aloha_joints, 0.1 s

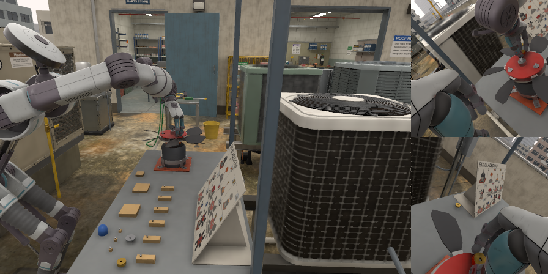R joints 142 2 -113 82 95 -104 149, 752 89 213, 1 0 -100, 23 -97 0, 19, tips 22 37 154, 34 76 154, 8 77 154. L joints 147 84 -98 115 96 -68 6, 638 414 329, 0 0 -100, -89 46 0, 27, tips 21 -35 153, 34 -81 155, 9 -82 155. Torso joints 377. Base. Camera 753 -1294 637, 10 94 -31, 99 -10 2
[2.573, 1.459, -1.714, 2.007, 1.684, -1.182, 0.097, 0.22, 0.021, -0.035, 0.153, 0.034, -0.081, 0.155, 0.009, -0.082, 0.155, 2.480, 0.040, -1.976, 1.431, 1.665, -1.815, 2.605, 0.16, 0.022, 0.037, 0.154, 0.034, 0.076, 0.154, 0.008, 0.077, 0.154, 0.377, 0.000, 0.000, 0.000]

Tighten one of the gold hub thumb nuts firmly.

[2.572, 1.458, -1.714, 2.007, 1.683, -1.181, 0.099, 0.22, 0.022, -0.035, 0.153, 0.033, -0.081, 0.155, 0.009, -0.082, 0.155, 2.511, 0.125, -1.974, 1.610, 1.471, -1.649, 2.307, 0.17, 0.022, 0.037, 0.153, 0.034, 0.079, 0.154, 0.008, 0.079, 0.154, 0.377, 0.000, 0.000, 0.000]
